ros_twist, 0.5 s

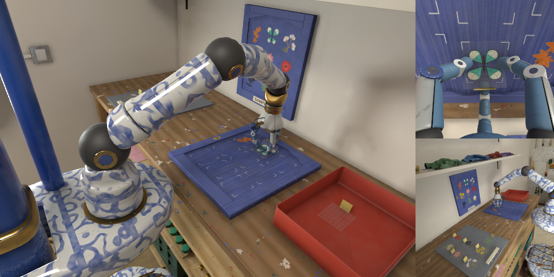R 632 3 36, 1 2 -100, 50 87 2, 44, tips 0 -30 147, 25 15 147, -26 15 147. Base. Camera -58 -546 593, 51 68 -53, 81 -58 3

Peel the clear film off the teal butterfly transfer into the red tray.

twist: {linear: {x: 0.009, y: -0.001, z: -0.005}, angular: {x: 0.00, y: 0.00, z: -0.06}}
gripper: {position: 0.029}
thumb: {thumb_x: 0.000, thumb_y: 0.016, thumb_z: -0.001}
index: {index_x: -0.016, index_y: -0.010, index_z: -0.001}
middle: {middle_x: 0.014, middle_y: -0.008, middle_z: 0.000}
cmd_vel: {linear: {x: 0.000, y: 0.000}, angular: {z: 0.000}}
